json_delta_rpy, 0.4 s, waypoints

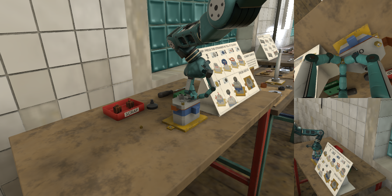R 516 -172 88, 0 0 -100, 81 58 0, 10, tips 0 -14 135, 11 6 135, -11 6 135. Base. Camera 67 351 346, 79 -51 -34, -56 -82 -8

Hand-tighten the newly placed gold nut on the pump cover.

{"arm": {"position": {"x": -0.7, "y": 0.6, "z": 0.5}, "rotation": {"roll": -0.2, "pitch": 0.1, "yaw": 50.7}, "thumb": {"thumb_x": 0.0, "thumb_y": 0.7, "thumb_z": 1.1}, "index": {"index_x": -0.5, "index_y": -0.7, "index_z": 1.0}, "middle": {"middle_x": 0.0, "middle_y": -0.4, "middle_z": 1.2}}, "base": {"forward": 0.2, "left": 0.0, "turn_left": 0.0}}
